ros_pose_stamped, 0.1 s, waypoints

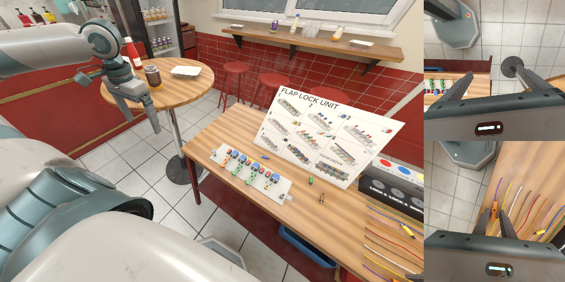R 345 -457 40, 0 0 -100, 100 6 0, 30. L 348 448 231, 0 0 -100, 0 100 0, 128. Base. Camera 122 38 575, 59 32 -74, 48 -88 0
right_pose: {position: {x: 0.3445, y: -0.4573, z: 0.0401}, orientation: {x: 0.686, y: 0.727, z: -0.001, w: 0.001}}
right_gripper: {position: 0.0297}
left_pose: {position: {x: 0.3481, y: 0.4485, z: 0.2306}, orientation: {x: 0.000, y: -1.000, z: 0.000, w: 0.001}}
left_gripper: {position: 0.1280}
base: {forward: 0.0000, left: 0.0000, turn_left: 0.000}

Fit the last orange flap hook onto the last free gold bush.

right_pose: {position: {x: 0.3445, y: -0.4566, z: 0.0229}, orientation: {x: 0.686, y: 0.727, z: -0.001, w: 0.001}}
left_pose: {position: {x: 0.3477, y: 0.4482, z: 0.2309}, orientation: {x: 0.001, y: -1.000, z: 0.000, w: 0.000}}
base: {forward: 0.0001, left: 0.0000, turn_left: 0.000}
